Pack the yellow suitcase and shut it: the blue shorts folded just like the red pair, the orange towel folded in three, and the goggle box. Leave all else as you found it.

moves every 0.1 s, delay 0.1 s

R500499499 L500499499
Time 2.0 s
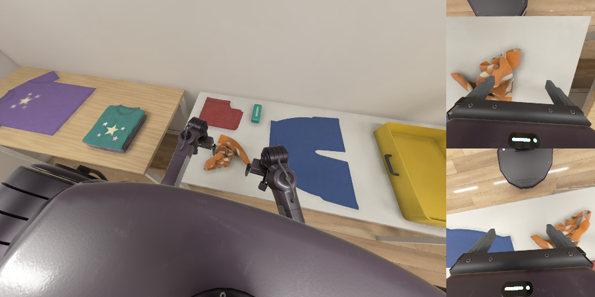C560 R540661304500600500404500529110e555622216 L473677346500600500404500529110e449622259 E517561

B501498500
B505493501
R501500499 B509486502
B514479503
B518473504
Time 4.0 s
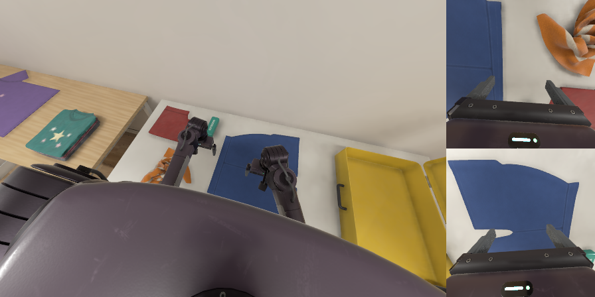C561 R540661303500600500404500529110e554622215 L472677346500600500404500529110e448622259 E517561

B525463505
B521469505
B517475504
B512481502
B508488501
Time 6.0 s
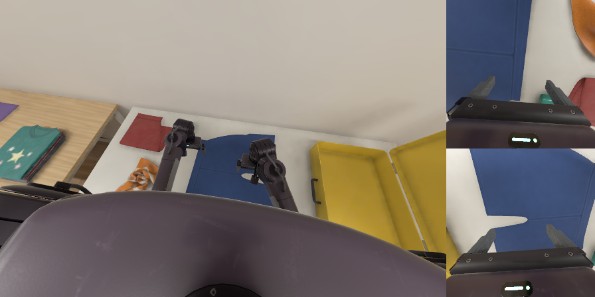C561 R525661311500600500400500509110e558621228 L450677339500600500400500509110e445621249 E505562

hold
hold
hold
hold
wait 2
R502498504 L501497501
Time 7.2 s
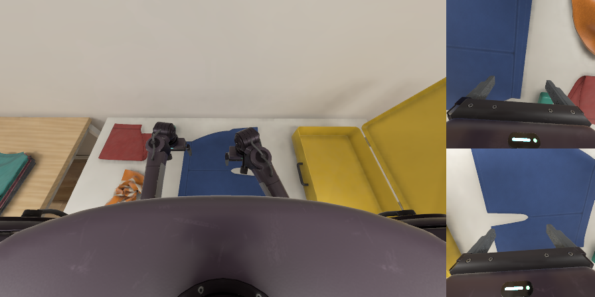C562 R519660316500600500400500499110e555621234 L441676335500600500400500500110e444621244 E500562

R506495516501500500500 L502491506501500500500
R506496515501500500500 L502492507
R503498507
L501499499
R503497505501500500494 L501495500501500500494
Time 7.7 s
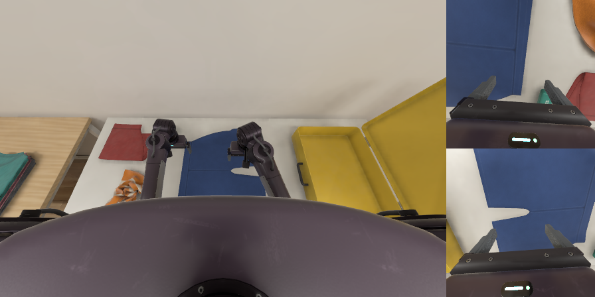C562 R521659321500600501400500499105e554621238 L442673337500600501400500500105e444621246 E500562

R508493520502500500500e489500516 L503488507502500500500
R509492526e486499520 L503487510e504498514
R505496515e493499512 L502493507501500500500e504498512
Re499500504 Le503499506
R502499501501500500495 L501497500501500500495
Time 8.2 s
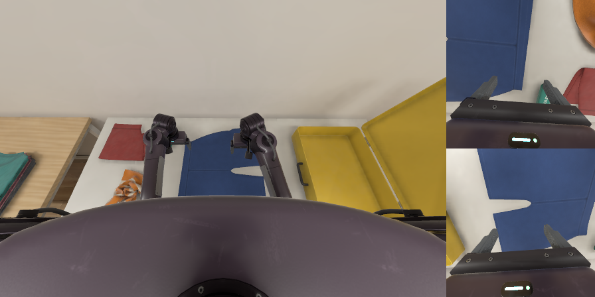C562 R524656329500600503400500499099e550621243 L443670341500600503400500500099e445621249 E500562

R507494515502500500500e493498514 L502490505
R512491530503500500494e488495528 L503485511502500500494
R513490538e490494533 L504483516502500500500
R513490539502500500494e495493534 L505483517502500500494e505496519
R513489538503500500500e499491533 L505482515502500500500e506495520
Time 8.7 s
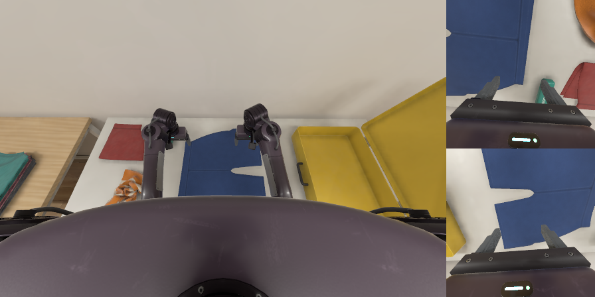C562 R529653344500600506400500499082e546619257 L444663347500600506400500500082e447619256 E500562

R514489536503500500495e501489533 L504482513502500500495e505494518
R514489535503500500500 L504482513503500500500e504494518
R513489535503500500494 L504481514503500500494e504493519
R513489536503501500500 L504482515502500500500e503492520
R514489537503501500495 L504482515502501500495e503492520
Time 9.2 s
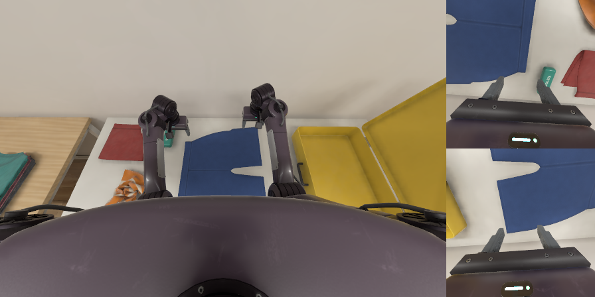C562 R536647364500599510400500499071e548612274 L446653355500599511400500500071e450616265 E500562

R514489537503500500500 L504482515502500500500e503492519
R513489536503500500494 L504482514502500500494e501492518
R513489535503500500500 L504482514503500500500e501491517
R513489534503500500497 L504483513503500500497
R511490529 L503485511502500500500
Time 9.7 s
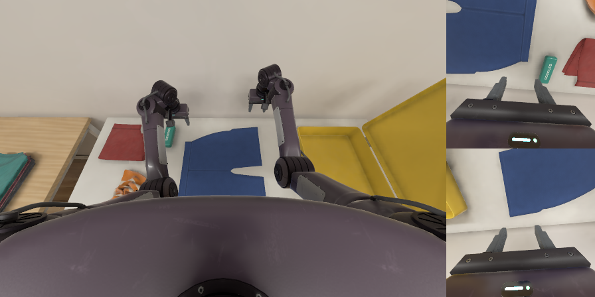C562 R543642385500599515400500500057e553600290 L448644364500599515400500500057e451612273 E500562

R509492523502500500500 L503487509
R506494517502500500500 L502490506501500500500
R504495511 L501494504
R502497504 L500497501501500500500
R500499499501500500497 L500498499501500500497
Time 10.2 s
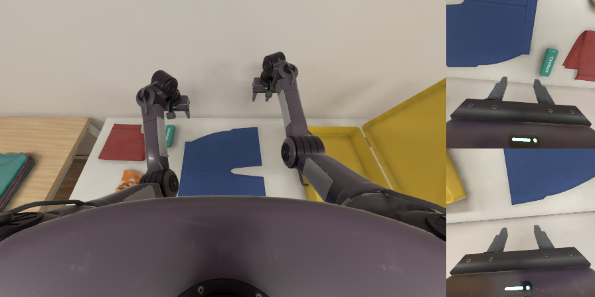C562 R547639396500599517400500500057e555592297 L449639368500599517400500500057e451610276 E500562

R499499498501500500497
R499499498501500500497 L500499498500500500497
L500500498500500500497
R500499498 L500500499
hold
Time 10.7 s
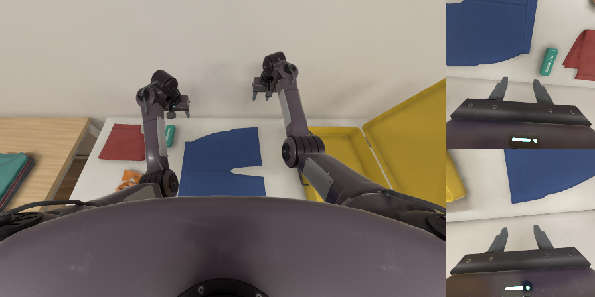C562 R547639396500598518400500500054e555593297 L449639368500598517400500500054e451610276 E500562

hold
hold
hold
L500499498
R500498497 L500498497
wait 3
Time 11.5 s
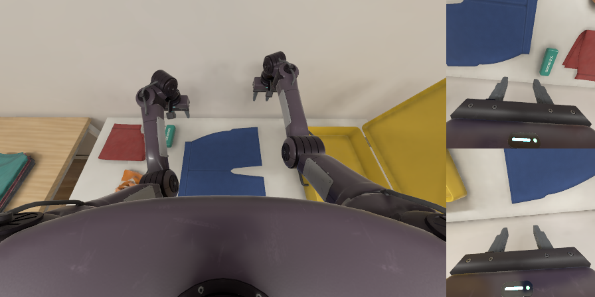C562 R547639396500598518400500500054e555593297 L449639368500598517400500500054e452610276 E500562

R499500498 L500500499
R499503498e500499504 L500503499e498502504
R500508498e500505504 L500508498e498508504
R501513498e500510504 L500513498e498513503
R500517498e500513504 L500517499e498516503
R500521498e501515503 L500521499e496519503
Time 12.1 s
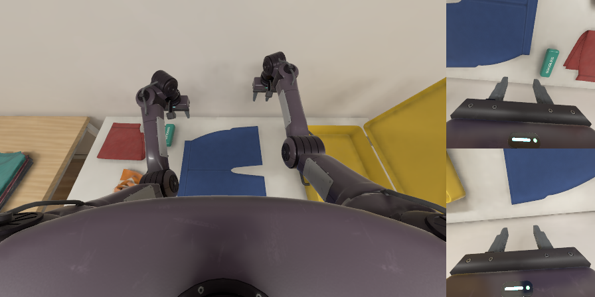C562 R547639396500598518400500500054e555594297 L449639368500598517400500500054e452611276 E500562

R500524498e501516503 L500525499e495520501
R500522498e500516503 L500523498e496519502
R500519498e500515503 L499519498e498518503
R500517498e500515504 L500517499e498518503
R500518498e500515504 L500518499e498519503
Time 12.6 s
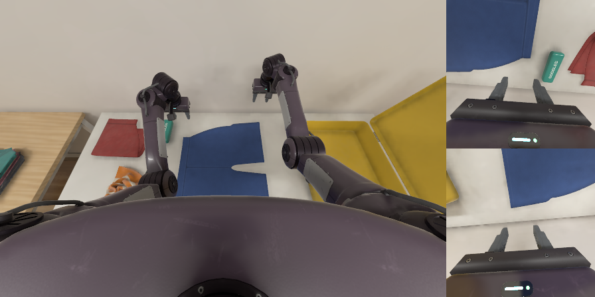C562 R547641396500598518400500500054e555595297 L449641368500598517400500500054e451612276 E500562

R500519498e500516504 L500519499e498519503
R500521498e500516503 L500520499e497519503
R500519499e500516503 L500519499e498518503
R500517498e499515504 L500518499e499518503
R499518498e500516503 L500519499e498519503
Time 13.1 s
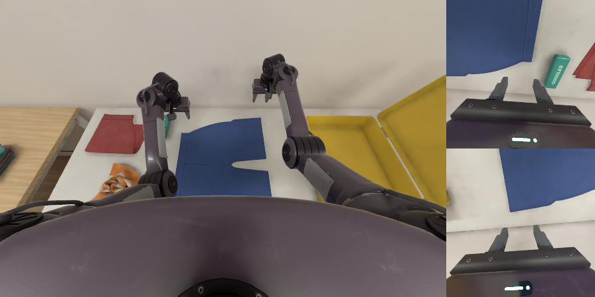C562 R547641396500598518400500500054e555594297 L449641368500598517400500500054e451612276 E500562

R500520498e500516503 L500520498e498520502
R500519498e500516503 L500519498e498519502
R500518499e500515503 L500518499e498518503
R500518499e499515504 L500517499e498518503
R500518498e500516503 L500518499e498518503
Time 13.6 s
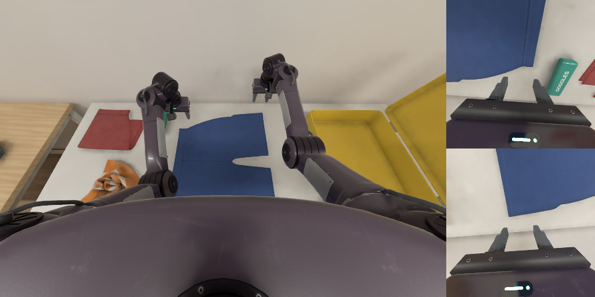C562 R547641396500598518400500500054e555594297 L449640368500598517400500500054e451612276 E500562

R500517498500500500500e500516503 L500518499e498518503
R500519498e500516503 L500519499e498519503
R499520498e500516503 L500520499e498519502
R500519499e500516503 L500519499e498519502
R500519499e500516503 L500519498e498519502
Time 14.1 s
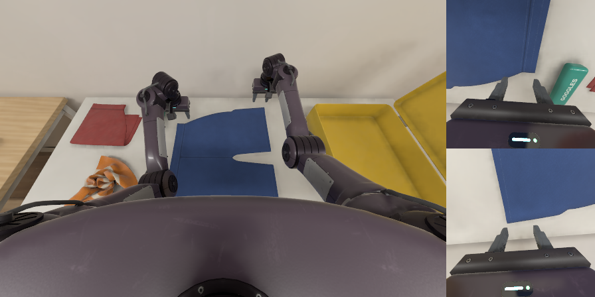C562 R547641396500598518400500500054e555594297 L449640368500598517400500500054e451612276 E500562

R500518498e500516503 L500519498e499519502
R500515498e500516503 L500516499e500518504
R500510499e500513503 L500510499e501515505
R499505499e499506503 L500505499e500508503
hold
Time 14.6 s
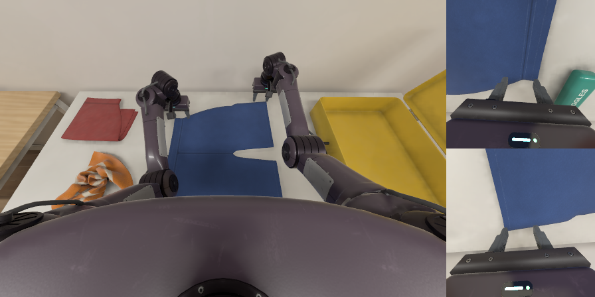C562 R547639396500598518400500500054e555593297 L449639368500598517400500500054e452610276 E500562

hold
hold
hold
hold
R500502499 L500502499
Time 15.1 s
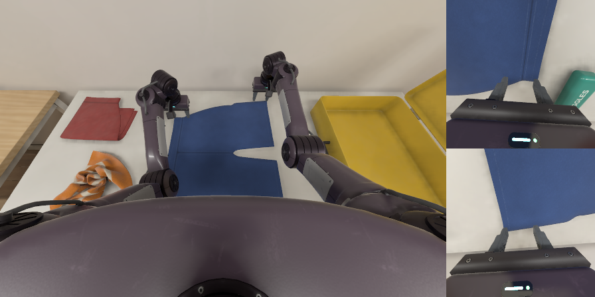C562 R547639396500598518400500500054e555593297 L449639368500598517400500500054e452610276 E500562

R500505499 L499505498
R500507500 L499508498
R500508500 L499509498
R500509500 L499509498500500499500
R499509500 L499509497
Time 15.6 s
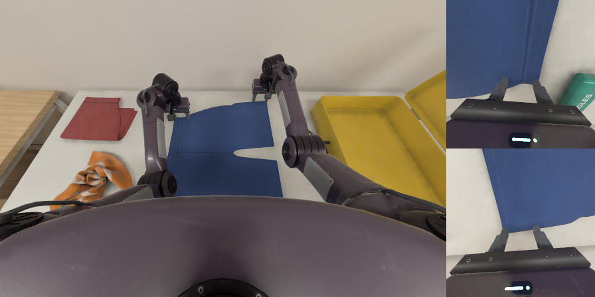C562 R547643397500598517400500500054e556593297 L449643368500598517400500500054e450611275 E500562

R499507500 L499508497
R500506499 L500506498
L500503499
hold
R500499499
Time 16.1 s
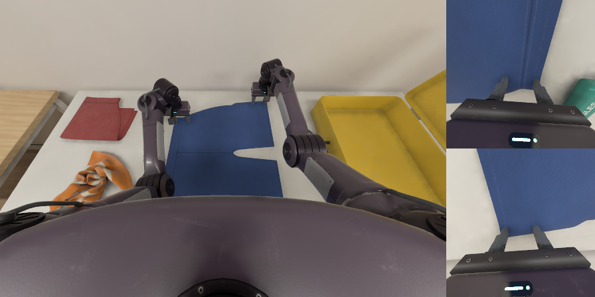C562 R546646397500598518400500500054e556592298 L448646367500599517400500500054e448612274 E500562

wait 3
R500500498 L500500499
R500501498 L500501499
R500501499 L500502499
L500502499
R500500499 L500502499
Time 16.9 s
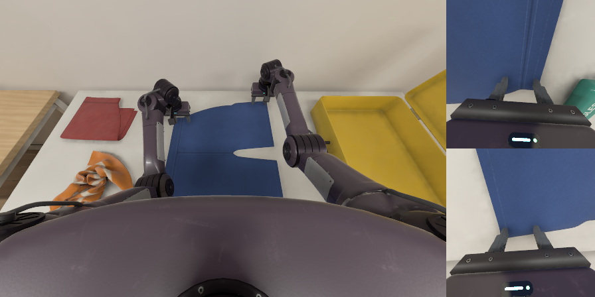C562 R546647397500598518400500500054e556592298 L449647367500598517400500500054e448612274 E500562

L500502500
R500501498 L500502500
L500502499
R500501499 L500502499
R500501499
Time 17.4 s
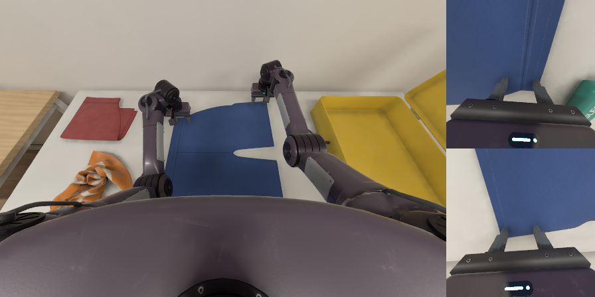C562 R546648397500598518400500500054e556592298 L448648368500598517400500500054e447612274 E500562

R500501499
L500503499
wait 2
R500501499
R500502499
R500503499
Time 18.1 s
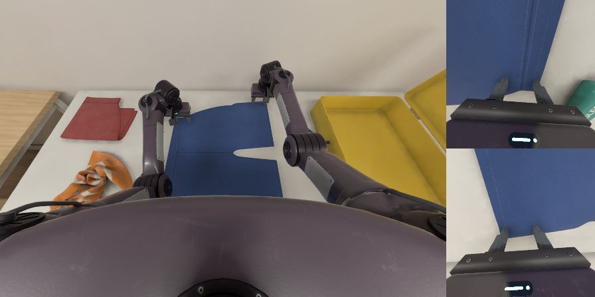C562 R546648398500598518400500500054e556592299 L448648368500598518400500500054e446612275 E500562

hold
R499502499500500500494 L501503500500501500494
R498502499 L502503500
R497502499500499500490 L503503499500500499490
R496502499 L503503499
R496502499500500501490 L503503499500500499492
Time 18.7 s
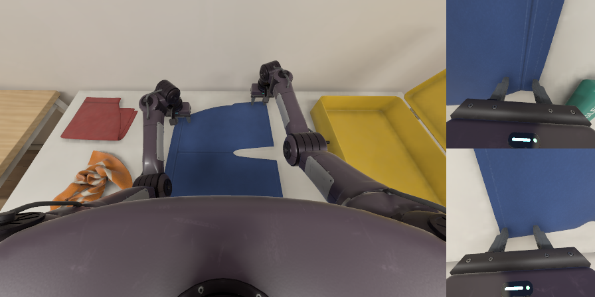C562 R546648398500598518400500500045e556591299 L449648368500598518400500500044e446612275 E500562

R497503499500500501493 L504503499
R497503498500500500490 L505503499499500499495
R496503498 L505503499
R496503498499500500494 L504503499500500500494
R496503498 L504503499
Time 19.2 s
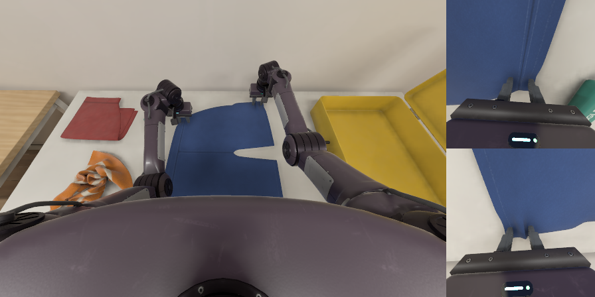C562 R544648398500598518400500500027e555591299 L450648368500599517400500500027e447612275 E500562

R496503498500500501494 L504503498500500499494
R495503498 L505504498
R496503498500500500495 L505504499500501499493
R496503499 L504503499
R496503499500500501494 L504504499499500499494
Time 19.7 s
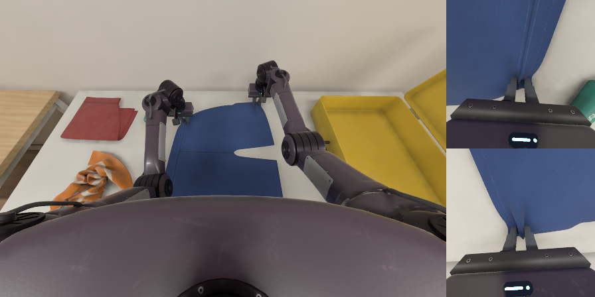C562 R543648398501598518400501500016e554591300 L452648368500598518400500500015e447612275 E500562

R496503498 L504504499
R496503498500500500495 L505504498500500500497
R496503498 L505503498
R496503498500500500495 L504504498
R496503498500500501495 L504504499
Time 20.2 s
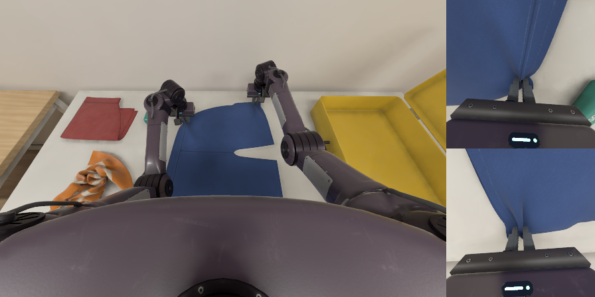C562 R541648398500598518400500500004e554591299 L453648368500598518400500500007e447612275 E500562

R497503498
L503503499
R498503499499500500500
R498503499499500500490
L501504499
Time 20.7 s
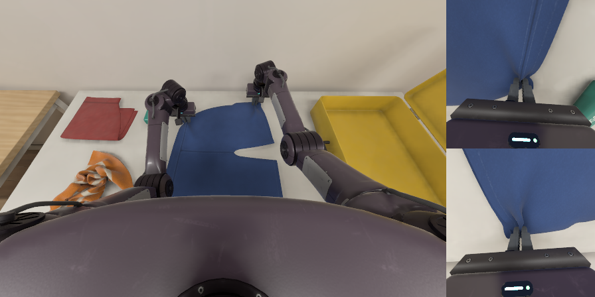C562 R541648398500599517400500500004e553590300 L454648368500598518400500500007e447612275 E500562

R499503498
hold
hold
R499500497501500500500 L501502498
R499497496502500500500 L501500498501500499500
R500492496503500500500 L501498497503500499500
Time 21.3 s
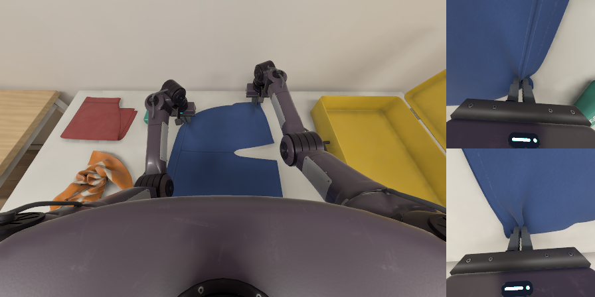C562 R540648397500598519400500500004e554592298 L454648368500598518400500500007e448612274 E500562

R500488496503500500500 L501494496504500500500
R500484494504500500500 L500491495504500500500
R500482493505500500500 L500490495505500500495
R501481493506500500500 L500488496506500500500
R500479492506500500500 L500487495506500500500
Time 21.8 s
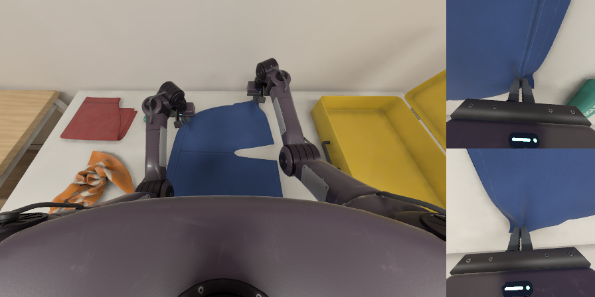C562 R540639395500596527400500500004e554599292 L454643366500596527400500500005e448615269 E500562

R500478490507500500500 L500486494506500500500
R500477490507500500500 L500487493507500500500
R501477489506500500500 L500486493507500499500
R500476488506500500500 L500486492506500500500
R500477487506500500500 L500486491506500500500
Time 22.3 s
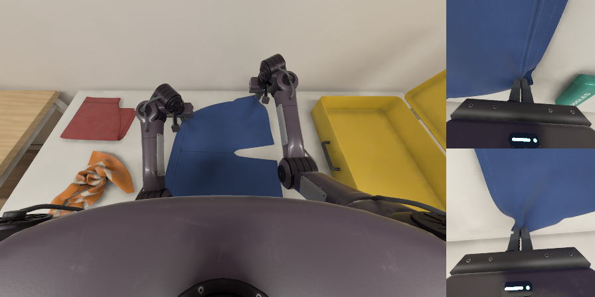C562 R541627389500592539400500500004e554606284 L454636363501592538400501500002e448617262 E500562

R500477486506500500500 L499486491506500500500
R500478485506500500500 L499486491506500500500
R500478485505500500500 L500486490506500500500
R500479484505500500500 L500486490505500500500
R500479483506500500500 L500487490505500500500
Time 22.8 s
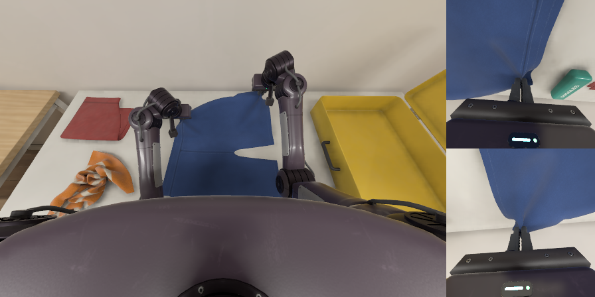C562 R541615382500587549400500499004e553611278 L454628358501587549400500500002e448619256 E500562

R500480483506500500500 L500488490506500500500
R500481482506500500500 L500489489506500500500
R500482482505501500500 L499490490506500500500
R500482482505501500500 L499490491505500500500
R500483482505500500500 L500491491505500500500
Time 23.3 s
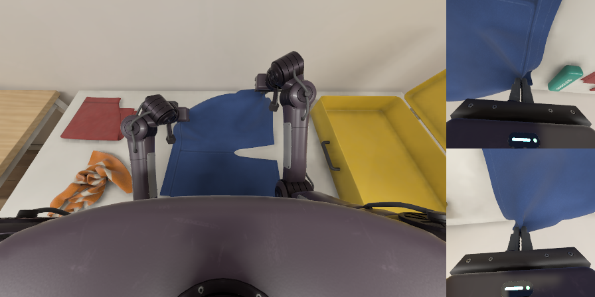C562 R540604372500581559400500500004e552614271 L454622353500582558400500500002e444621249 E500562

R501484481504500500500 L500491491504500500500
R501484480504500500500 L500491491504500500500
R500485479504500500500 L500491491504500500500
R500485478504500500500 L500492490505500500500
R500485478504500500500e495504489 L500492490505500499500
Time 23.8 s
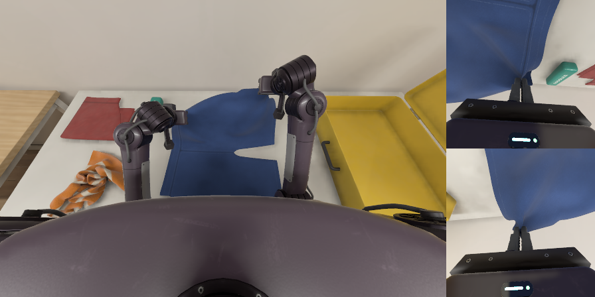C562 R540596361500576565400500500004e551617264 L454618348500576565400500500002e438621243 E500562

R500486477504500500500e495504488 L499492491504500500500
R500487477504500500500e498504487 L500493492504500500500
R501488478504500500500e500503487 L500493492504500500500
R501489479504500500500e500503488 L500494491504500500500
R500490480503500500500e501503489 L500495492504500500500
